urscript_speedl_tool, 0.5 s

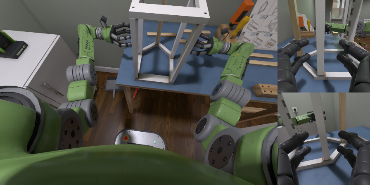R 274 413 494, -97 1 25, 25 13 96, 59, tips 19 -38 147, 18 38 146, -18 38 147, -18 -37 147. L -45 398 532, 99 -5 -15, -15 1 -99, 60, tips 18 38 146, 18 -38 147, -18 -38 146, -18 38 146. Base. Camera 544, 0 90 44, 100 0 0

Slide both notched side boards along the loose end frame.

speedl(in_tool([0.001, -0.055, -0.140, -0.64, 0.08, 0.69]), a=5) # right
rq_move(132) # right
set_thumb([0.000, 0.000, 0.000]) # right
set_index([0.000, 0.000, 0.000]) # right
set_middle([0.000, 0.000, 0.000]) # right
set_ring([0.000, 0.000, 0.000]) # right
speedl(in_tool([-0.054, 0.217, -0.034, 0.25, -0.06, 0.00]), a=5) # left
rq_move(131) # left
set_thumb([0.000, 0.000, 0.000]) # left
set_index([0.000, 0.000, 0.000]) # left
set_middle([0.000, 0.000, 0.000]) # left
set_ring([0.000, 0.000, 0.000]) # left
set_base([0.000, 0.000, 0.000])
